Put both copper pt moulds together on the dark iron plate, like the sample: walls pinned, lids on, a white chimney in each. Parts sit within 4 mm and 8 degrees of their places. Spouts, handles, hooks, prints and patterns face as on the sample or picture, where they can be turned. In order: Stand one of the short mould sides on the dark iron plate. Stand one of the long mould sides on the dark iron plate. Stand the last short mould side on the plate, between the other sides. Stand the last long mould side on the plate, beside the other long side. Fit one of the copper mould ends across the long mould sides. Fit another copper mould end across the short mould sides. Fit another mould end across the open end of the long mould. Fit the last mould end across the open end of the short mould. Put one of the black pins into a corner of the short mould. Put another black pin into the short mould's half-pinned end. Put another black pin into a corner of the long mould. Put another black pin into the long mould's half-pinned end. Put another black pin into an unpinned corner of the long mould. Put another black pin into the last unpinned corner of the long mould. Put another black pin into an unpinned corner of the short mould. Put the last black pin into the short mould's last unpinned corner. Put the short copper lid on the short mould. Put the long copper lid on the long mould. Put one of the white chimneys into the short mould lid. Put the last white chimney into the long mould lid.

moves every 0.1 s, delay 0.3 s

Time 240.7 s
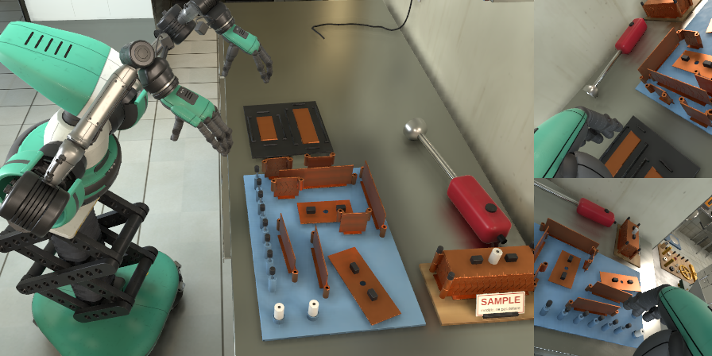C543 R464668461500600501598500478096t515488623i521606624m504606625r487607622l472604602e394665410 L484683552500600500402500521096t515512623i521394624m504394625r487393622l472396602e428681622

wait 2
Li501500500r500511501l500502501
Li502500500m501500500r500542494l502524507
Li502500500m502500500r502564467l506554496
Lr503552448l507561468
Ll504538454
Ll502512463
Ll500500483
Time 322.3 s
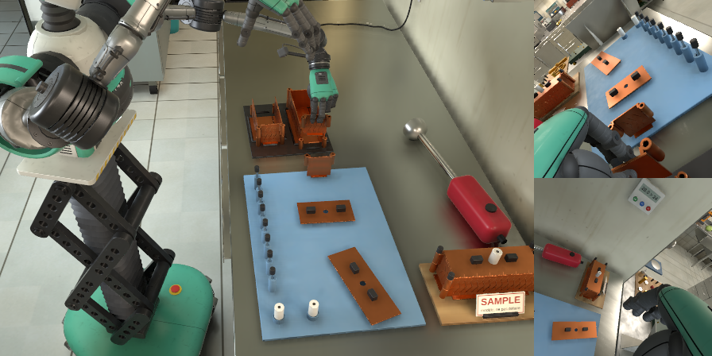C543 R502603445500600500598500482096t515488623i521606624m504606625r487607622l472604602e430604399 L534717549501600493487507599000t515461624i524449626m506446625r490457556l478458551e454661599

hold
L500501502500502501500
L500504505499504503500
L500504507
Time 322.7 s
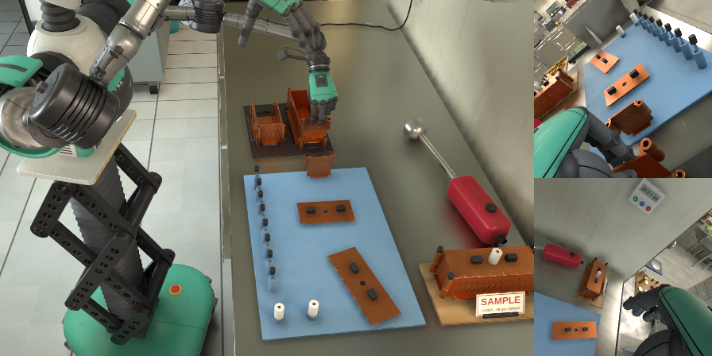C543 R502603445500600500598500482096t515488623i521606624m504606625r487607622l472604602e430604399 L534718549501600493487507599000t515461624i524449626m506446625r490457556l478458551e454662599

L499503508
L497501505
L495500502500498500500
L496500501501492500500
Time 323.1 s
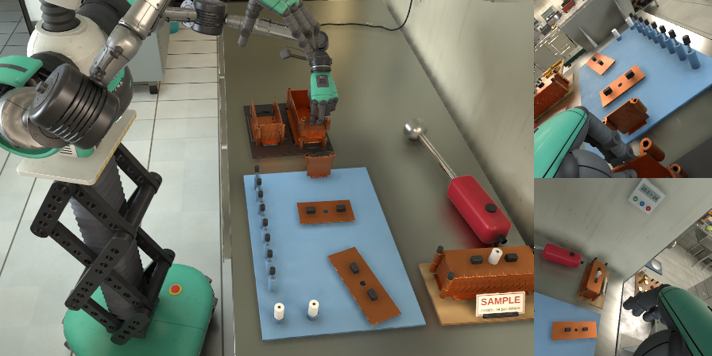C543 R502603445500600500598500482096t515488623i521606624m504606625r487607622l472604602e430604399 L534719552498600492490508599000t515461624i524449626m506446625r490457556l478458551e456662597

L498500502502487500500
L500501500504490500500
L502503498505495501500
L502505497504498501500
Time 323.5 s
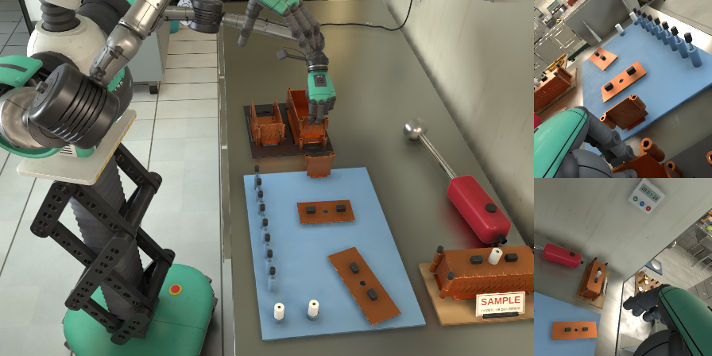C543 R502603445500600500598500482096t515488623i521606624m504606625r487607622l472604602e430604399 L533720553499600493480507598000t515461624i524449626m506446625r490457556l478458551e452662601

L501509499501499500500
L500513501497500499500
L499514503494500499500
L499513504494500499500
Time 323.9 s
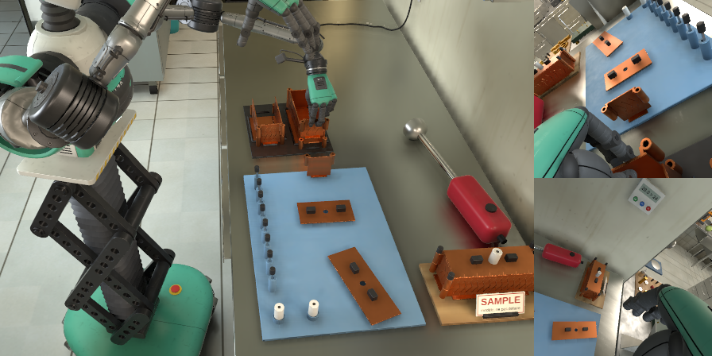C543 R502603445500600500598500482096t515488623i521606624m504606625r487607622l472604602e430604399 L533722552498600498475502597000t515461624i524449626m506446625r490457556l478458551e453662601

L499511503496500499500
L500508501498500499500
L500504500
L500502500
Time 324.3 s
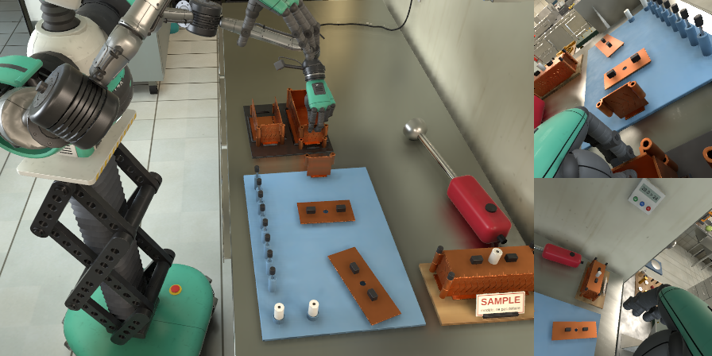C543 R502603445500600500598500482096t515488623i521606624m504606625r487607622l472604602e430604399 L533728553499600490475509596000t515461624i524449626m506446625r490457556l478458551e452665600

hold
hold
hold
L500500500t502493498i499504499m500503499
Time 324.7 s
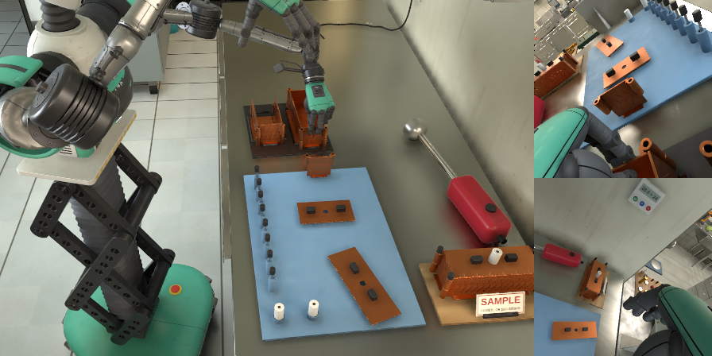C543 R502603445500600500598500482096t515488623i521606624m504606625r487607622l472604602e430604399 L533729553500599490475510596000t515461624i524449626m506446625r490457556l478458551e452666600

L500501500t500501500i500501500m500501500
L500500500i500499500m500499500
L499498500t500502500i500498500m500498500
L499491500i500496500m500497499
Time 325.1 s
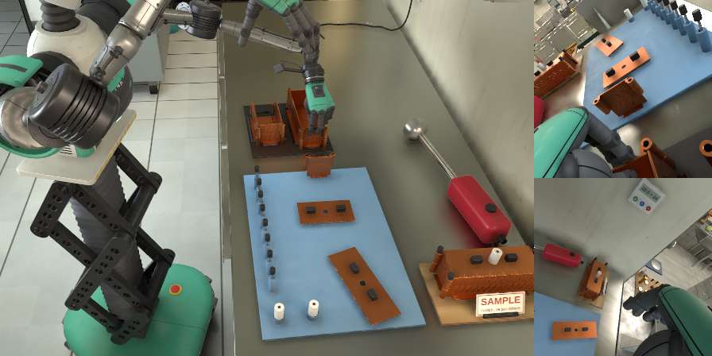C543 R502603445500600500598500482096t515488623i521606624m504606625r487607622l472604602e430604399 L534730553500599490475510596000t515462624i524448626m506446625r490457556l478458551e452666600

L500484501t500502500i500496500m500497500
L500475501t500508500i501485500m500492500r500501502l500501501e499488507
L500470500500498500500t500513500i501478498m500487501r500502506l500502505e498486509
L500472497500493500500t500510500i500481498r500501505e495487511
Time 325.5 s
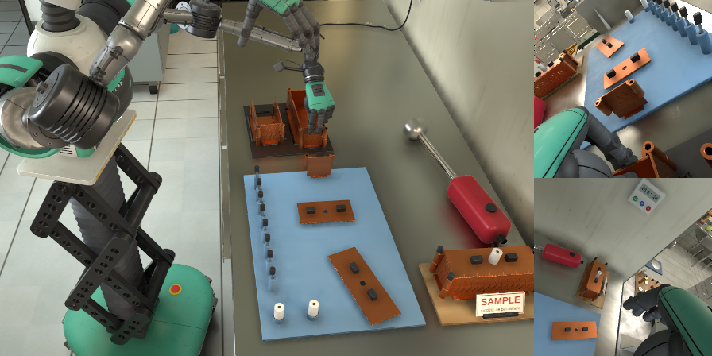C543 R502603445500600500598500482096t515488623i521606624m504606625r487607622l472604602e430604399 L533726553500599490475510596004t515464624i523448626m506443625r490457556l478458551e451665601

L500479494500487500500i500492499r500501503l500501503
L500484491501479500500r500500502l500500502
L500488488501472500500r500500502
L500492487501467500500i500502500m501500500r500500502l501500502
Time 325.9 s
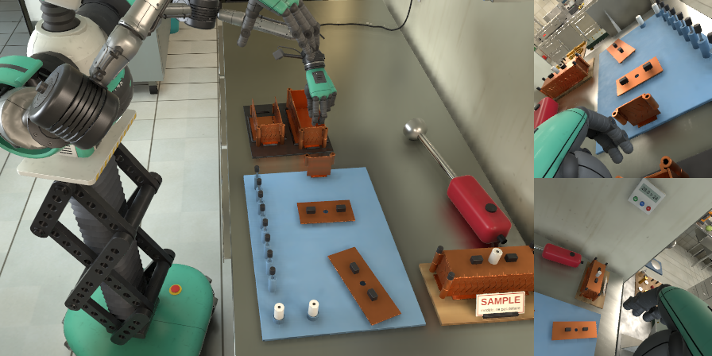C543 R502603445500600500598500482096t515488623i521606624m504606625r487607622l472604602e430604399 L534716552501600490466510594031t515475624i524428625m506430626r490459561l478461556e449660605

L500495486501466501500i500501500r500500502l501500502
L500496485501466501500r500500502
L501498485500466500500r500500502l500500502
L502499486500465500500
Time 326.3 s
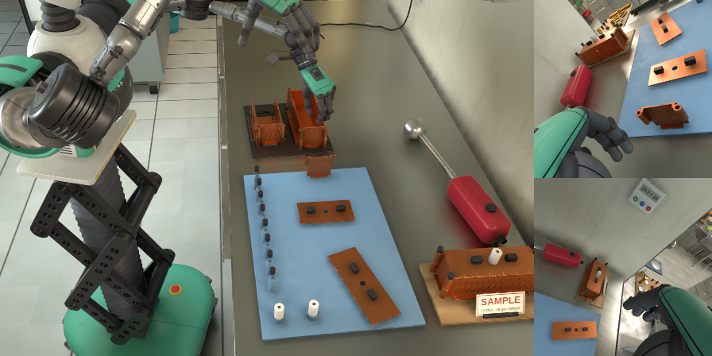C543 R502603445500600500598500482096t515488623i521606624m504606625r487607622l472604602e430604399 L534712547504600494429507570031t515476625i524430625m506430626r490459564l479461558e444655610

L501501486501465501500r500501501
L502500486501465501500
L502501486501465500500
L502501486501465500500e522512475
